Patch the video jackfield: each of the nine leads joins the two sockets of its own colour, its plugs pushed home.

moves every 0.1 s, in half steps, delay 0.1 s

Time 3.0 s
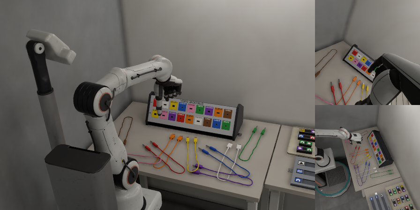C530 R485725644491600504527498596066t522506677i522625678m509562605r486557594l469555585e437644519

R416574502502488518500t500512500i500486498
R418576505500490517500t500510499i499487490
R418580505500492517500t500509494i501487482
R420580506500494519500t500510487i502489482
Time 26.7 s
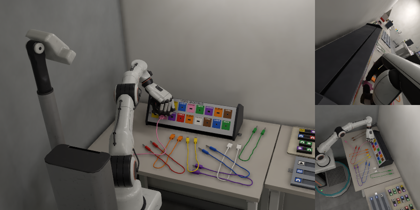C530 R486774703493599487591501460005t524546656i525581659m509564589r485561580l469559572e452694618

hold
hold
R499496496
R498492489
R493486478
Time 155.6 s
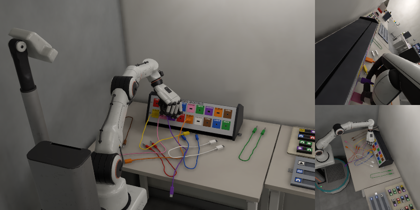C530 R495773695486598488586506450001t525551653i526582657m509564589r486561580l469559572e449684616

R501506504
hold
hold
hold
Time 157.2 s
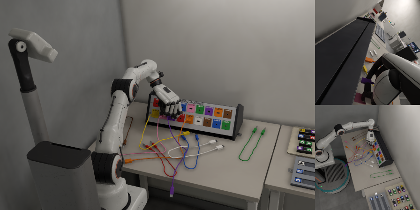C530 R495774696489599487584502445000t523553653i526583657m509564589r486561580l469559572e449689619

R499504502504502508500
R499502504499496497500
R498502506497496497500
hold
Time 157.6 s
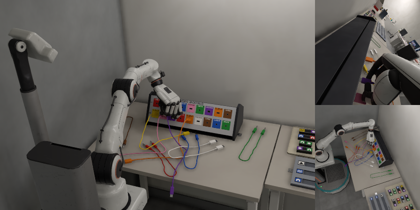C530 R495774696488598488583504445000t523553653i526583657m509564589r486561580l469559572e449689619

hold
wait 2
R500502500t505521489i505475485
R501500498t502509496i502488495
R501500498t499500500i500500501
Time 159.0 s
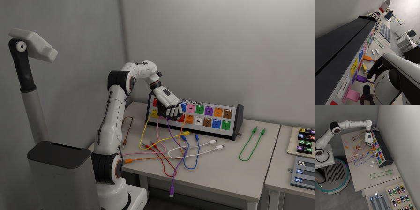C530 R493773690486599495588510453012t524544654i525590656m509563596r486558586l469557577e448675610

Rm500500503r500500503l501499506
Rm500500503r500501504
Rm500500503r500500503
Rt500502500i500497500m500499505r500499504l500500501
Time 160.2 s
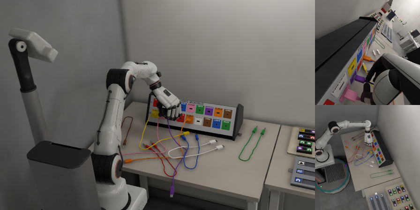C530 R494773690486599497589511455000t524552654i527578657m509562606r486557594l469555584e447672607

R500498500t500504500i500496500
R501500503t501504498i501495497m500500499r500500499
R500502506t502514493i503485491m500500496r500501496l501501497
R500504511t504523487i505477484m500499495r500500496l501501496
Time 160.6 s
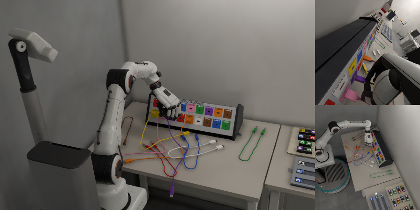C530 R494773691486599497588511455000t524554654i527576657m509562604r486557592l470556584e447672608

R500504517t505528484i506472481m500500495r500500496
R503508522500498500500m500500495r500500496l501501496
R503512527i506473482m500500496r500500496
R504514531m500500496r499501496l501501497
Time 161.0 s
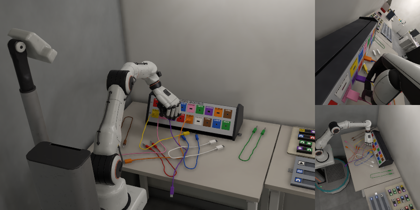C530 R494773691487599498588511454000t524556653i526576656m509562598r486557587l470557579e448674609

R505514529m500500496r499501496l500501497
Rm500500496r500501496l500501497
R507504522m500500496r500501496l500501497
R507502517m500501496l500501497
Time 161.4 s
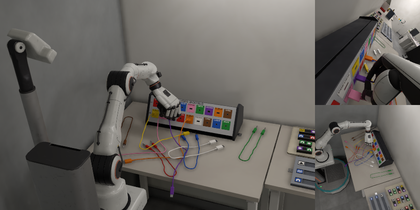C530 R494774692487599499588511453000t524557653i526576656m510562592r486558582l470559574e448675610

R506500513r499502498
R505498510m500502498r499502498
hold
Rr500501499
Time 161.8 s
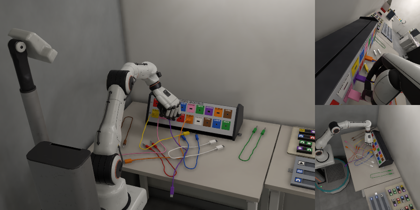C530 R494774692487599498588511454000t524557653i526576656m510564589r486560580l469559572e448674609

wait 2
R505498510t504522487i505476484m499499501r500500501l500500501
R503496510t502509495i502490493m500497505r500499502l502497503
R502494505t500493500i499507499m499499509r500498507l501498506
R502488501t500487503i498513501m500499509r500497512l501498507
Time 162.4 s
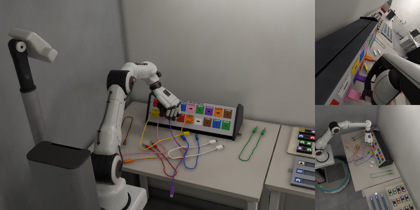C530 R494774692487599498588511454000t524556653i526577656m509562592r486559582l470557574e448674609

R500476494500500500500t500486503i498514501l500499505
R498464480500504500500t501492501i499508501m500500503r500499506
R501454460501516496500t500498499i500502500m500500503l500500502
R509450439504530495500t500501499i500499500m500500503r500500501l500500502
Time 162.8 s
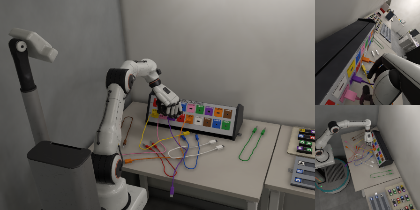C530 R494767688488599499586510450012t525543655i525591656m509562601r486557593l469556581e447669605

R517456415505544491500t500501500m500500503l500500502
R523472393503556491500m500500503l501500502
R527494382501562490500m500500503l501500502
R527512380499562491500
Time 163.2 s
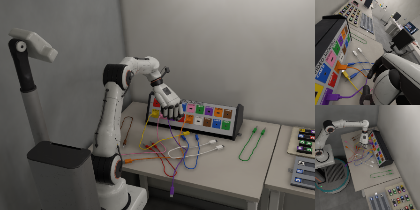C530 R499761668496600507561508421011t524543654i525590656m509561605r486557594l470556584e448660594

R528528378497564490500
R527540380494562492500
R527548382493558491500
R525550386493558491500
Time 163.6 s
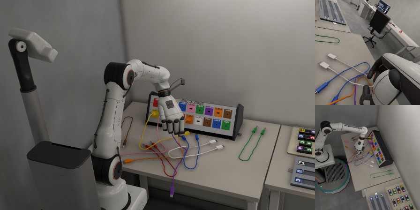C530 R506769643506600506521504402011t524543655i525590656m509561605r486557594l470556584e452657587

R525550386491558488500
R525552388491558488500
R521554397493554489500
R517550415496546488500
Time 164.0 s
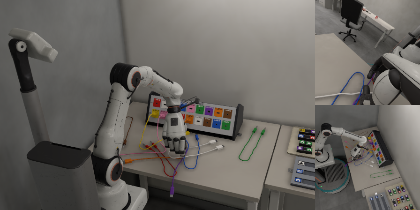C530 R512781619515599497478500403011t524543655i525590656m509561605r486557594l470556584e459657584

R513548439495534490500
R508546460498522495500
R505538480499510497500
R500528494
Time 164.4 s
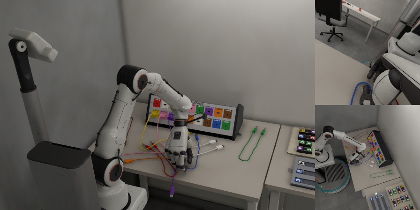C530 R514791609519598492460500408011t524543655i525590656m509561605r486557594l470556584e464660586

R498518499
R498508499
R498502499
hold
hold
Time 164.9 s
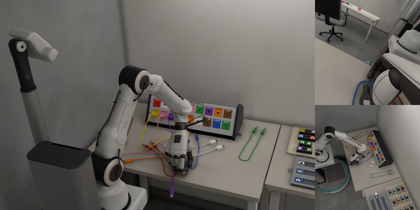C530 R514794609519598492460500408011t525544654i525590656m509561605r486557594l470556584e465661587

Rt500504501i501496501
hold
Ri500495500
Rt499502500i500495500
Rt499502500i500495500
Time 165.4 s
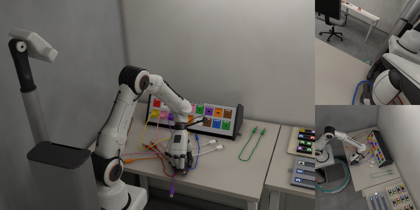C530 R514794609519598492460500408004t525548654i525584656m509562605r486557594l470556584e465661587

Rt499502500i500495500
Rt500503500i501495500
Ri501495500
Rt500503501i501496501
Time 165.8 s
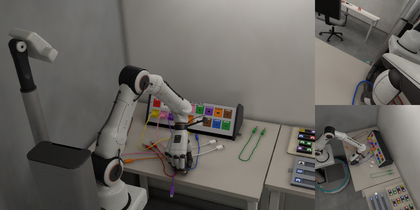C530 R514794609519598492460500408000t525551654i526579656m509562605r486557594l470556584e465661587

Rt500503501i500496501
Rt500503501i500496500
Rt500504500i500495499
Rt500505500i501495499
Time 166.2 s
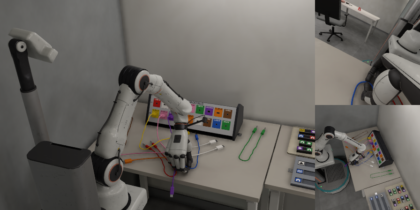C530 R514793609519598492460500408000t525553655i526575657m509562605r486557594l470556584e465661587

Rt500502499i500498499
Rt500506497i501494496m500500497r500501497l500500498
Rt501510495i502490494m500499495r500500496l501500496
Rt501511495i502489494r500500496
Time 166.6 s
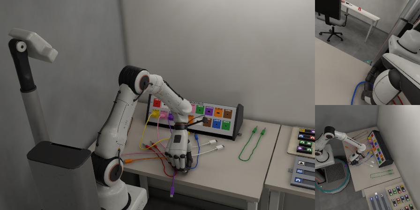C530 R514794609519598492460500408000t525554654i527574656m509562604r486557592l470556583e465661587

Rm500500495r500500496l501501496
Rm500500495r500500496l501501497
Rr500501496l501501497
Rm500500496r500501496l500501497
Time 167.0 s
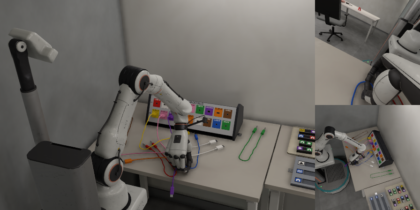C530 R514794609519598492460500408000t525555654i527573656m510561597r486557587l470557578e465662587

R499498497m500500496r499501496l500501497
R499494496m500500496r499501496l500501497
R500490487500494500500m500501496l500501497
R499488474500488500500t500506498i501494497r500502498
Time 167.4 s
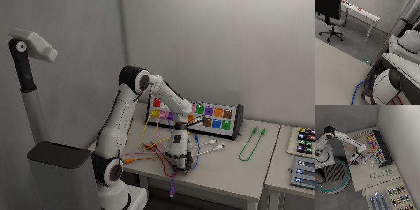C530 R514793608519598492462500408000t525555654i527573656m510561592r486558581l469559574e464661586

R501488460500482500500t500504499i501496498m500502498r500502498l500501498
R509488450500472500500m500502498
R519490445500464500500t500506498i501494497r499502499
R529494442500460500500t500507497i501493496
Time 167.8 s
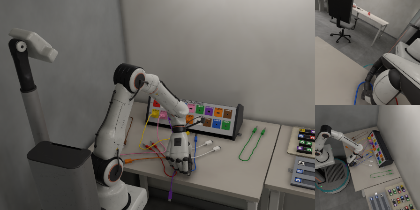C530 R516791600520598496478500403000t525555654i527573657m510564589r486560580l469560572e461656581

R541496444498460499500t501508497
R549498451499462497500t501509496i502491495
R553498459499468497500t501510495i502490494
R558498463499472497500
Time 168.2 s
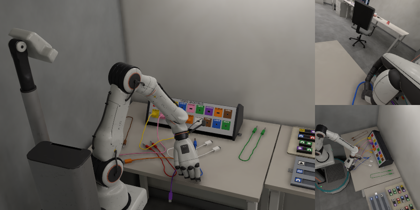C530 R525791589520598502508501400000t525555654i527573657m510564589r485561579l469560572e458651572

R563498467499476497500
R564498469499478497500
R564498469499480497500
R563498471499480497500
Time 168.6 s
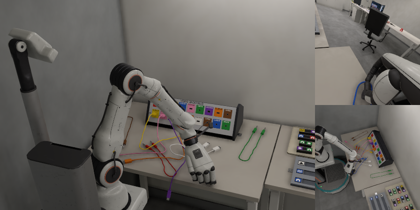C530 R541790582519598506528501404000t525555654i527573656m510564588r485561579l469560572e461650566

R563500471499480497500
R566500470499482497500
R566500470499484497500
R565500472501488498500
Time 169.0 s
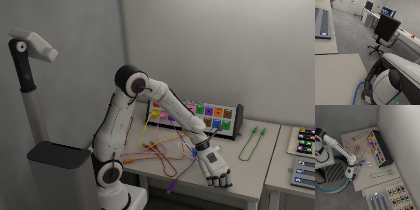C530 R553791576518598509540500408000t525555654i527573656m510564588r485561579l469560572e465651564

R564502474501492498500
R566502475499492497500
R566502475499492497500
R565502472499492497500
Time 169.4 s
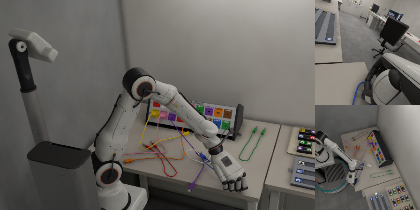C530 R567791571517598510547500412000t525555654i527573656m510564588r485561579l469560572e471654562

R561502473501494496500
R553500476501494496500
R542500483
R527500488499498497500t501509496i502492495
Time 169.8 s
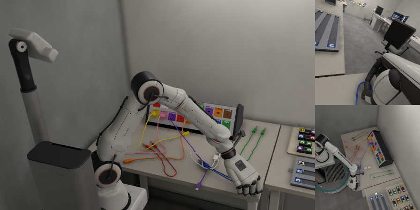C530 R581792566517598511552501414000t525555654i527573656m510564588r485561579l469560572e479658560

R513500494t500505498i501495497
R505496498
hold
R498498499500498500500
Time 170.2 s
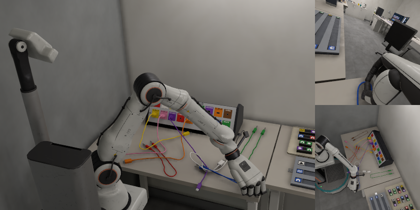C530 R583792565518598511552500415000t525555654i527573657m510564588r485561579l469560572e480659560

Rt500506498i501494497
Rt500508497i501493496
Rt501509496i502492495
Rt501510496i502491495
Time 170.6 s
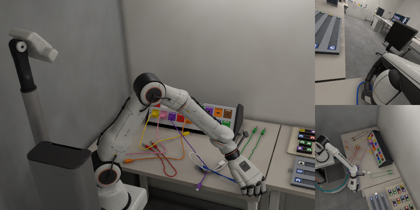C530 R583792565518598511553500415000t525555654i527573657m510564588r485561579l469560572e480658559

Rt501510495i502490494
R501494498
R503490499
R509480499
R516470497
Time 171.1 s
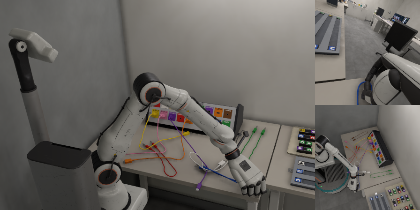C530 R583791565518598511553500415000t525555654i527573656m510564588r485561579l469560572e480658559

R525458496
R531452496
R534444499t501511495
R528444499t500508497i501493496
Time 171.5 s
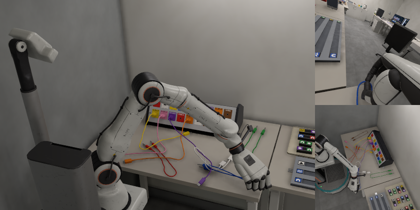C530 R589782564518598511553500415000t525555654i527572656m510564588r485561579l469560572e478657558

R525438502t500505498i501496497
R520438503
R516444503i501495497
R514450503
